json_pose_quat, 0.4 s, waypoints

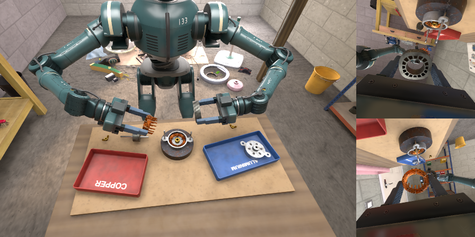R 473 -102 177, 12 91 -40, -99 12 -4, 64. L 437 88 179, -5 -98 -20, 100 -5 0, 76. Base. Camera 833 -47 633, -63 10 -77, 11 99 4
{"right": {"position": [0.473, -0.102, 0.177], "rotation": [0.419, -0.566, 0.618, 0.350], "gripper": 0.064}, "left": {"position": [0.437, 0.088, 0.179], "rotation": [0.435, 0.562, 0.533, -0.459], "gripper": 0.076}, "base": [0.000, 0.000, 0.000]}

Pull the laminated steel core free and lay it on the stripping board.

{"right": {"position": [0.515, -0.194, 0.140], "rotation": [0.215, -0.626, 0.729, 0.173], "gripper": 0.054}, "left": {"position": [0.421, 0.112, 0.147], "rotation": [0.246, 0.754, 0.456, -0.404], "gripper": 0.066}}
